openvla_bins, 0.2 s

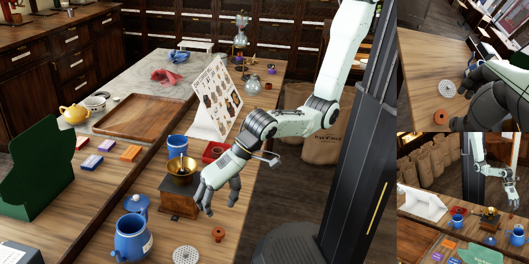R 60 211 950, 0 86 52, -92 19 -33, 50, tips 20 22 149, 31 90 150, 8 91 149, -13 48 80. Base. Camera 817, 0 -86 -52

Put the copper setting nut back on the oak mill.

128 140 135 128 128 128 110 128 128 128 128 128 128 128 128 128 128 128 128 128 128 128
